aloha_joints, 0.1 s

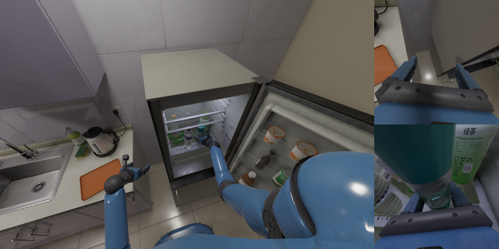R joints 14 17 62 47 -27 125, 709 -299 121, 87 12 -47, 14 -99 0, 62. L joints 0 -9 121 18 -70 157, 512 154 220, 65 -28 -71, -40 -92 0, 94. Torso joints 845. Base. Head -16 46. Camera 110 -22 922, 67 -19 -72, -27 -96 0
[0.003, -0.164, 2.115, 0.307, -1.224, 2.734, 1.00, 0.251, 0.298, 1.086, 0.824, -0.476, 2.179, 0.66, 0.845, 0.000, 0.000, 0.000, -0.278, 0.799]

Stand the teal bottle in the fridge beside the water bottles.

[0.004, -0.167, 2.118, 0.308, -1.224, 2.733, 1.00, 0.242, 0.322, 1.021, 0.877, -0.443, 2.122, 0.47, 0.845, 0.000, 0.000, 0.000, -0.277, 0.799]
